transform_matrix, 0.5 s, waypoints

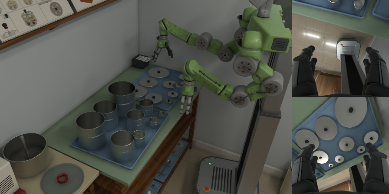R 620 -348 229, 1 1 -100, -72 -70 -1, 126, tips 18 -74 147, 18 74 147, -18 74 147, -18 -74 147. L 353 154 188, 0 0 -100, 0 -100 0, 126, tips 18 74 147, 18 -74 147, -18 -74 147, -18 74 147. Base. Camera 212 1544 1177, 22 -80 -56, -96 -28 1
right matrix: 0.699 -0.715 0.007 0.620 -0.715 -0.699 0.009 -0.348 -0.001 -0.011 -1.000 0.229; gripper: 0.126; thumb: 0.018 -0.074 0.147; index: 0.018 0.074 0.147; middle: -0.018 0.074 0.147; ring: -0.018 -0.074 0.147
left matrix: 1.000 0.000 0.000 0.353 0.000 -1.000 0.005 0.154 0.000 -0.005 -1.000 0.188; gripper: 0.126; thumb: 0.018 0.074 0.147; index: 0.018 -0.074 0.147; middle: -0.018 -0.074 0.147; ring: -0.018 0.074 0.147
base: 0.000 0.000 0.000

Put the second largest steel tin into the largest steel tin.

right matrix: 0.699 -0.715 0.004 0.621 -0.715 -0.699 0.003 -0.344 0.001 -0.005 -1.000 0.229
left matrix: 1.000 0.000 -0.001 0.355 0.000 -1.000 0.001 0.158 -0.001 -0.001 -1.000 0.187
base: 0.042 0.102 0.137
